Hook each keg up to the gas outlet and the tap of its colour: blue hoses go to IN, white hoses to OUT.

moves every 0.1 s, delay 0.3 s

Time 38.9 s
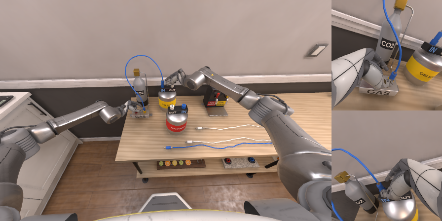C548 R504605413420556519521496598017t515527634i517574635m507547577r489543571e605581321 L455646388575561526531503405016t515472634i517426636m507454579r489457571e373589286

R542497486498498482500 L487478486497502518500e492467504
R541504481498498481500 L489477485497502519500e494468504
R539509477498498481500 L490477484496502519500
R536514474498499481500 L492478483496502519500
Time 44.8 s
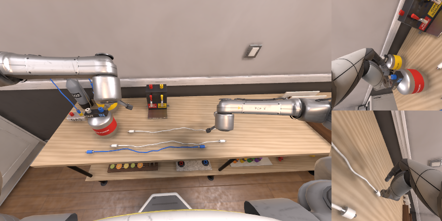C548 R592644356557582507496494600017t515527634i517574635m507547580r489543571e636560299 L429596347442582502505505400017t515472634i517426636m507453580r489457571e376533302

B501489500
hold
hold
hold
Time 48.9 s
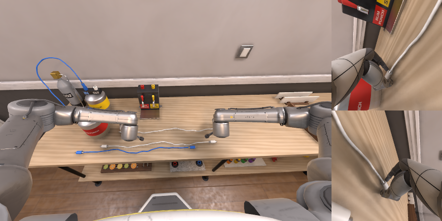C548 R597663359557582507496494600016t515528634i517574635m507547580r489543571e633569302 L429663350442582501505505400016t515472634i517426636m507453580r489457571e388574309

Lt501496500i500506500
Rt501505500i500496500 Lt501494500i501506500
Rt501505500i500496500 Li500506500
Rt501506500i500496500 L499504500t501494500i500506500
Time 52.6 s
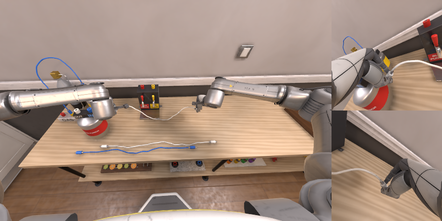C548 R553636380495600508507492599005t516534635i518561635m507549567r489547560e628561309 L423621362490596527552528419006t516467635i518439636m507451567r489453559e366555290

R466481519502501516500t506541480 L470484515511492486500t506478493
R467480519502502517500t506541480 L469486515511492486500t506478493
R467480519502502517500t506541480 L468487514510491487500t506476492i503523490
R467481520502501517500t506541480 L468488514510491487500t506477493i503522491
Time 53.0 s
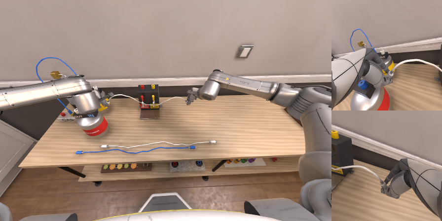C548 R538627389471595510511493599005t516535634i518561635m507549567r489547560e623564313 L411613369504591540568527432006t516467635i518439636m507451567r489453560e359551279

R468481520501501517500t506541480 L469490514510491487500t506478493i503521491
R468480519501502517500t506541480 L469490515510491487500t506475492i504522491
R468480518502502516500t506541480 L469491515510491487500t506477492i503521491
R469480518502502516500t506541480 L469492515510491487500t506475492i502523490m500501500
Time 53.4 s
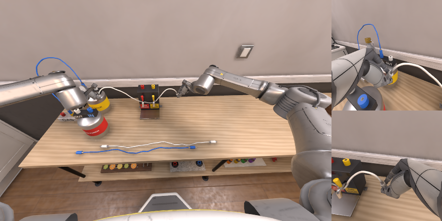C548 R522619398449585512515495599005t516535634i518561635m507549567r489547560e616568318 L397607376516582555581521445006t516467635i517439636m507451567r489453560e355549271

R471481517502502515500t506541480 L471493516510491488500t507471489i505526488
R474483515502502514500t506541480 L474494515509492489500t507475492i503522491
R479486512501501512500t506541480 L479495513508493490500t506477492
R485490508501501509500t506541480 L484497510506495492500t502481492i503517491
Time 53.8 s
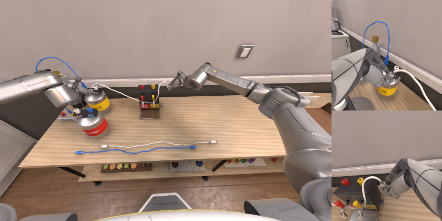C548 R507610407430570514518498598005t516535634i518561635m507549567r489547560e608572322 L384603384523569569591511459006t516467635i518439636m507451567r489453560e353550266

R491493504501501506500t506538483i507465481 L490497507504496495500t499504501i499495502m499501513r500504511
R496495502t505530488i505472486m500500499r500500499 L496497503503498498500t500500502i499498502
R498497500500500502500t503522492i503480491 L499498500502499499500
Rt503520494i503482493 Lt501496500
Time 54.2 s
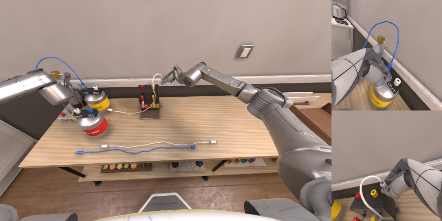C548 R496603413420557516520500598005t516535634i518561635m507549567r489547560e600576325 L374601391525557578595501469000t517458633i519448633m507452567r489453560e353552266

Lt501496499i501503499
Rm500500501 Lt502482494i503518493m500500498r500500498
Lt502480492i504521491m500500496r500500497
Lt501489497i500511496r500500497
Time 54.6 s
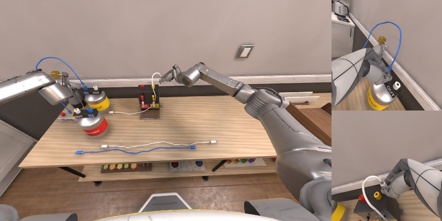C548 R495602414418554516520501598005t516534635i517562635m507549567r489547559e599577325 L372601392525554580596499471000t517459635i518444636m506453580r489457571e353553266

Lt501497499i498501499m500500497r500500497
Lt501497499m500500497r500500497
Lt500498499i500499500r500499498
Lm500500501r500499501
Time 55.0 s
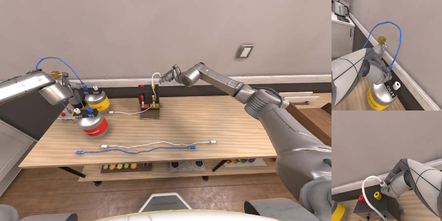C548 R495602414418554516520501598006t516534635i518562636m507549567r489547559e599577325 L372601392525554580596499471000t517457634i519447635m506453577r489457568e353553266

Lt501496499m500500503r500500503
Li500499500
hold
hold
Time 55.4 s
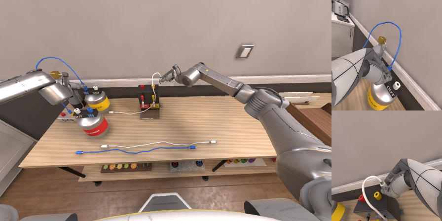C548 R495602414418554516520501598006t516534635i518562636m507549567r489547559e599577325 L372601392525554580596499471000t517459635i519447635m506453575r489456567e353553266

Lm500500501
Li500498500
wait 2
Lt501497498
hold
Lt501496498i500499500
Lt501495499i500500499m500500499
R503500498 L502499498500500501500t500499499i499495501m500501500
R505501496 L504501498499501502500t499508500i499485502m500500501r500500502
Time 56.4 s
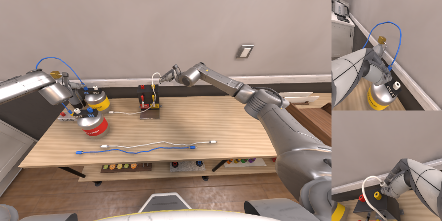C548 R495602414418554516520501598006t516534635i518562636m507549567r489547559e599577325 L372601392525554580596499471000t517460634i519447635m506453578r489456569e353553266

R511504493 L508504497497503504500t498515499i498475502m500500503r500500503
R518508490 L513506496495505507500t498514500i498481500
R525512487 L519508494493506510500t499508500
R528514485 L523508492492508512500i499498499
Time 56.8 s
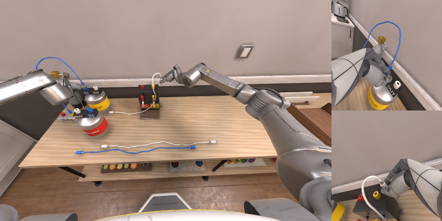C548 R496603413418554516520501598006t516534635i518562636m507549567r489547559e600577325 L373602392524556579595501470001t516463634i518439637m506453578r489456570e353553266

R529516482 L526508491491509513500t500500501
R527517479 L527508490490509513500
R523519476i503480492r500500501 L527506490490509513500t500499500
R520520474 L528506490490509514500t500499500
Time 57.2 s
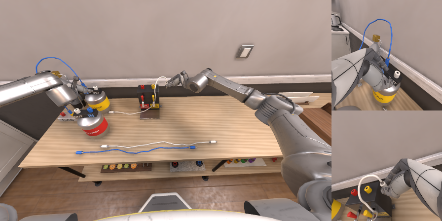C548 R506609408418554517520500598006t516534635i518562636m507549567r489547559e608579320 L381606389523568570591512460020t514475634i517425636m506453580r489456572e354553268

R517520472 L528507490490509514500t500499500
R516520471 L528507490490509513500
R515520470 L528508491490509513500
R515518469 L528509492491509513500
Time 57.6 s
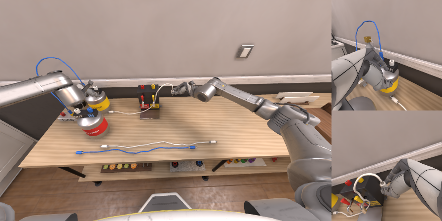C548 R515616400418554517520501598006t516534635i517562636m507549567r489547560e618584311 L391610385517580558582521447019t515474634i517425636m506453580r489456572e356552272

R512516468 L526512493491509514500
R510513466 L524515495490509514500
R508511464 L520518498490509513500
R506509463t504522493i504479491 L515521501490509513500
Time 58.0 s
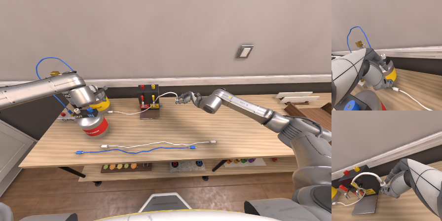C548 R523626385418554517520500598006t516534635i517562636m507549567r489547560e626590300 L404615381505590542567528432018t515473634i517425636m506453580r489456572e359553279

R505508462t503520493i503480492 L509523504491509513500t500499500
R505507463t504524492i504477490 L504524507491509513500
R504506468t503522493i504479491 L498524510490509514500
R503505475t504526491i505475489 L494523512490509514500
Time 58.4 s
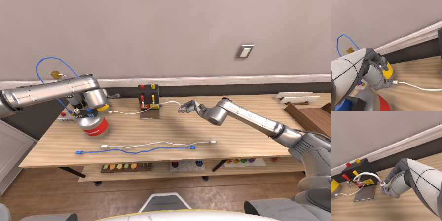C548 R526631370418554517520500598006t516534635i518562636m507549568r489547560e632596288 L411624380491595528551529419018t515473634i517425636m506453580r489456572e364555289

R502503483t503520493i503481492 L492523512491509513500
R501501490t503520493 L489523512491509513500
Rt503520493 L487522513491509513500
L487521512491509513500
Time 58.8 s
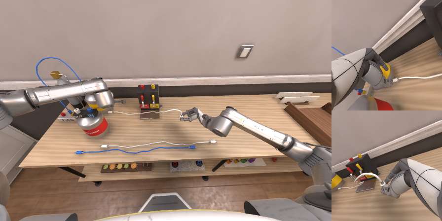C548 R528634358418554517520501598005t516534635i517562635m507549568r489547560e636600277 L408635385474595516533524409017t515472634i517425636m506453580r489456572e370558296

R500499499 L487521511491508513500
L487521509492508513500
L490518507493508511500
L493515505494506509500
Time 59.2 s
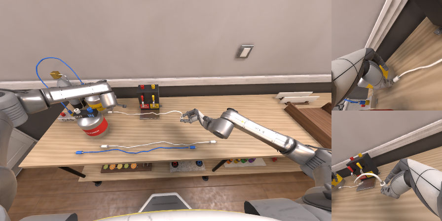C548 R528634356418554516520501598006t516534635i517562635m507549568r489547560e637600275 L402645390457590507516515403017t515472634i517425636m506453580r489456572e376561302

L495509503497504506500
L497505500499502503500
L499501499
L500499499500500500500
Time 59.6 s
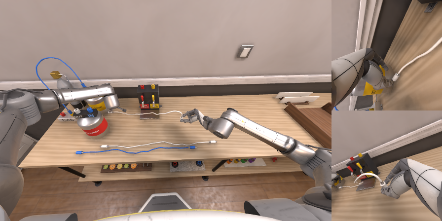C548 R528634356418554516520501598006t516534635i517562635m507549568r489547560e637600275 L398653393444583503505506400017t515472634i517425636m506453580r489456572e382564307

hold
hold
L497503500500499500500
L493508501500498500500
L490513501500498500500
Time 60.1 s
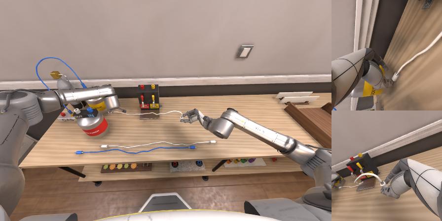C548 R528634356418554516520501598006t516534635i517562635m507549568r489547560e637600275 L397654394442582503504506400017t515472634i517425636m506453580r489456572e383565307

L490516501500497500500
Rt503520494 L493515501
L497512500
L499509499
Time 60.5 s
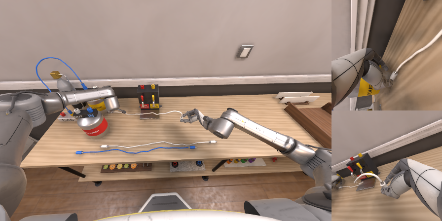C548 R528634356418554516520501598006t516534635i517562635m507549568r489547560e637600275 L394658394442582501506505400017t515472634i517425636m506453580r489456572e384567308

Rt503521494 L500506498
Rt503521493
Rt503521493
Rt503521493 L500503499
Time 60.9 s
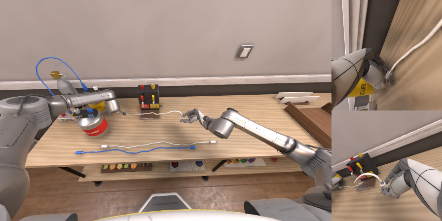C548 R528634356418554516520501598006t516533635i517561635m507549568r489547560e637600275 L393663395442582500508505400018t515472634i517425636m506453580r489456572e386571308

Rt503520494i504481492 Lt501497500i500503500
Rt503520494 Lt501495500i500504500
Rt502520494 Li500504500
Rt502520494i501480492 Lt501494500i500504500
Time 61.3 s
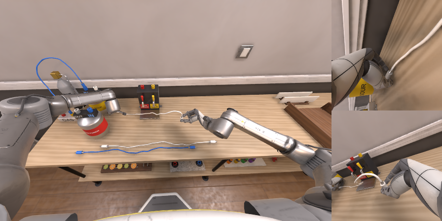C548 R528634356418554516520501598006t516534635i517562635m507549568r489547560e637600275 L392663395442582500508505400017t515472634i517425636m506453580r489456572e386571309

Rt503520494 Lt501494500i500504500
Lt501493500i500504500
Lt501492499i500505500
Lt502490499i500505500
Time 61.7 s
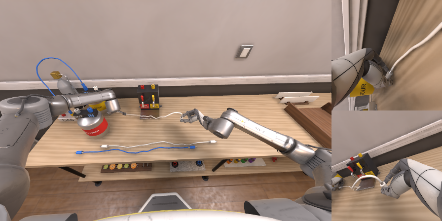C548 R528634357418554516520501598006t516533635i518561635m507549568r489547560e637600276 L392663395442582500508505400014t515471635i517430636m507453580r489456572e386571309

Lt502489499i500505500
Li501505500
Lt502488499i501505500
Lt502491498i501502499
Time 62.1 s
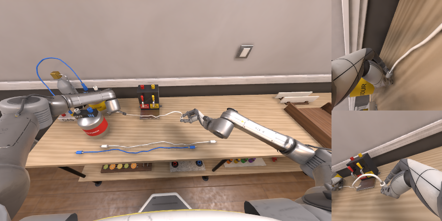C548 R528634357418554516520501598006t516533635i517561635m507549568r489547560e637600276 L392663395442581499508505400010t515470636i517435636m507453580r489456572e386571309

Lt504480494i502512495m500500498r500500498
Lt506470489i504522490m500500496r500500497
Lt507464486i505528487r500500497
L500504499501500499500m500500497r500500497
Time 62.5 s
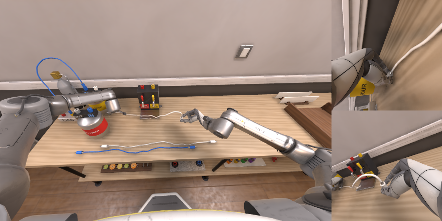C548 R528634357418554516520501598006t516533635i517561635m507549568r489547560e637600276 L392663395442581499508505400007t515469636i518438636m506453580r489456572e386571309

Lm500500497r500500497
Lt504466486i504529486m500500497r500500497
Lt504466486m500500497r500500497
Lt503466486m500500497r500499497
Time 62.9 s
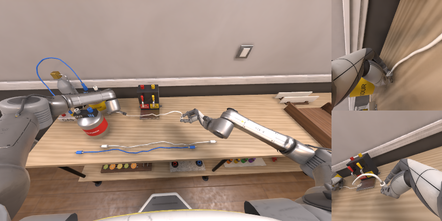C548 R528634357418554516520501598006t516533635i517561635m507549568r489547560e637600276 L393663395442582500508506400004t516466636i517439635m507453576r489456567e386571309

Lt503466486m500500497r500499497
Rt503521494 Lt502466487m500500497r500499497
R501500499t503521494 L499503498t503458480i506537479m500500497r500499498
R503500498t503521493 L500501497t504456479i507539477m500499498
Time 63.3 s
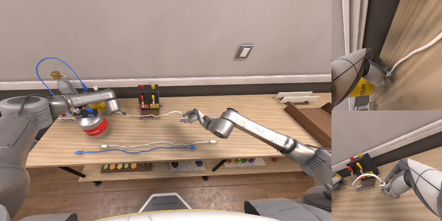C548 R528634357418554516520501598006t516533635i517561635m507549568r489547560e637600276 L393663395442582500508505400004t516466635i518439636m507452572r489456563e386571309

R510499495t503521493 L503497496t503456478m500499498r500498499
R519498491t503521493 L508490493t503456479i507540476
R528497487t503520494 L513480490502499498500t502459481i507537479
R534496485501500500500t503520494 L517472487503497496500t499467487i505530485m500500499r500500499
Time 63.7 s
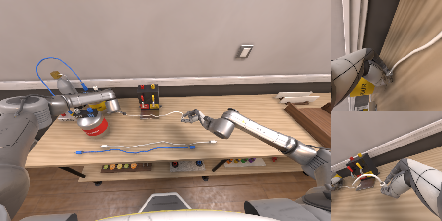C548 R529634356418554516520501598006t516533635i517561635m507549568r489547560e638600275 L393663395442582500508505400004t516465635i518439636m507452568r489454561e386571308

R536494486t503520494 L520467484505496494500t498475491i504523490
R535492489t503520494 L520464483506494492500t498471489i504527488
R529491492t503520494 L516464484507493490500t498466486i506531484
R522489495t503520494 L512466486508492488500t499463484i507534482
